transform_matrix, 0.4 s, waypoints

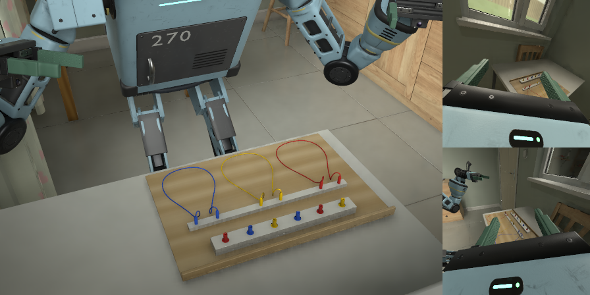R 394 -288 1045, 46 88 -9, 86 -42 30, 74. L 437 369 1023, 81 -59 -7, -59 -81 2, 110. Camera 1063 -271 1354, -75 26 -61, 35 94 -2
right matrix: -0.226 0.856 0.465 0.394 0.213 -0.422 0.881 -0.288 0.951 0.298 -0.087 1.045; gripper: 0.074
left matrix: 0.071 -0.586 0.807 0.437 -0.021 -0.810 -0.586 0.369 0.997 0.024 -0.070 1.023; gripper: 0.110

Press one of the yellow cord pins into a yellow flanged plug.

right matrix: 0.050 0.830 0.555 0.453 0.340 -0.537 0.773 -0.175 0.939 0.150 -0.309 0.967; gripper: 0.036
left matrix: 0.071 -0.586 0.807 0.437 -0.021 -0.810 -0.586 0.369 0.997 0.025 -0.070 1.022
